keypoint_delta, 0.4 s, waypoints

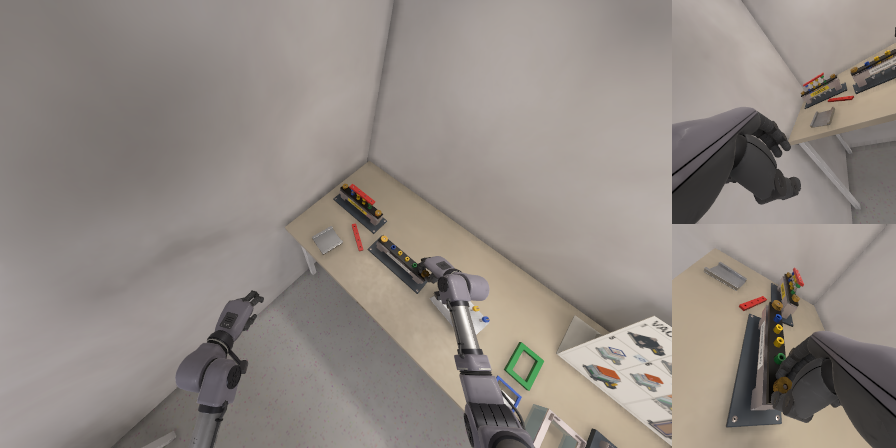R 347 863 237, 0 100 -1, -32 1 95, 19, tips 15 33 123, 22 64 125, 5 68 124, -11 40 63, -27 38 57. L -256 760 99, 9 94 33, -24 34 -91, 38, tips 15 -20 125, 23 -73 125, 5 -73 125, -11 -40 66, -27 -37 59. Base. Head 0 62. Camera 968, 0 88 47, 100 0 0

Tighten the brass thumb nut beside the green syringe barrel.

R500500502477500518525499485t502523491i499488496m500488495r500501495l500500498 L500500500500502497502498505t500500500i500500500m500499500r500500500l500500500 B500500500
